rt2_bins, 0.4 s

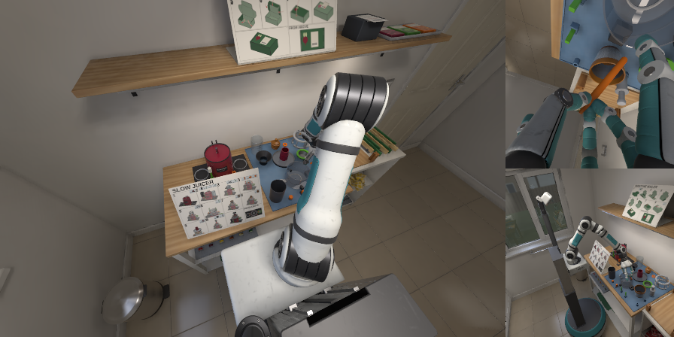R 458 -406 232, 0 -54 -84, 84 -46 29, 4, tips 0 -10 146, 91 -29 145, 6 8 147, -6 8 147, -91 -29 145. Base. Head -20 52. Camera 13 159 912, 58 -21 -79, -34 -94 0

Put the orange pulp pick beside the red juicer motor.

0 143 163 127 157 108 81 244 128 127 129 127 128 128 129 127 128 128 127 128 129 128 128 128 128 128 128 128
